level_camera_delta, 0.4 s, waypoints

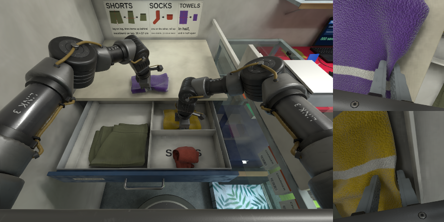R 87 662 421, 0 99 10, 0 10 -99, 28. L -98 543 601, 10 96 27, 3 27 -96, 9. Base. Head 0 52. Camera 705, 0 78 62, 100 0 0

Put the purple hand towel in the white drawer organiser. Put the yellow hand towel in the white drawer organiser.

R515388490492498500500 L500503500500500500496 B500500500
